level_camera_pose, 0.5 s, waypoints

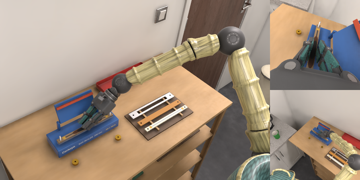R -124 958 798, -62 61 -49, -63 -1 78, 19. Base. Camera 1054, 6 68 73, 100 -9 0
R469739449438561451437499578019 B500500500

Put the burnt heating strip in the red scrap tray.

R470724451438561451437499578009
